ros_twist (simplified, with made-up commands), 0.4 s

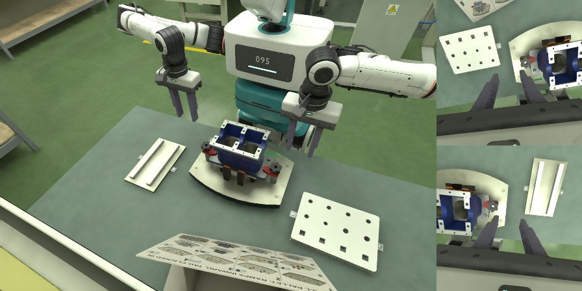R 365 -174 261, 0 -1 -100, 5 -100 1, 50. L 342 209 261, 0 0 -100, 4 -100 0, 50. Base. Camera 818 277 796, -53 -39 -75, -51 85 -8

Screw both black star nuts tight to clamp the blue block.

finished: true
